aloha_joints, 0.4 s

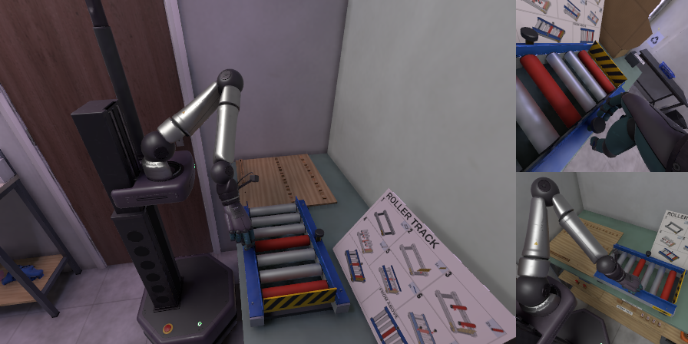R joints -21 59 -66 133 122 27 -66, 336 -265 109, -2 0 -100, 35 -94 -1, 38, tips 15 20 125, 24 73 125, 6 73 125, -9 40 63, -21 39 59. Torso joints 734. Base. Camera 325 -833 745, 9 83 -55, 99 -13 -3
[-0.362, 1.025, -1.151, 2.317, 2.136, 0.466, -1.161, 0.39, 0.015, 0.020, 0.125, 0.024, 0.073, 0.125, 0.006, 0.073, 0.125, -0.009, 0.040, 0.063, -0.021, 0.039, 0.059, 0.734, 0.000, 0.000, 0.000]

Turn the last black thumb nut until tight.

[-0.083, 1.190, -1.253, 2.271, 2.123, 1.284, -2.000, 0.39, 0.015, 0.021, 0.125, 0.024, 0.072, 0.125, 0.006, 0.073, 0.125, -0.009, 0.040, 0.066, -0.021, 0.039, 0.059, 0.735, 0.000, 0.000, 0.000]
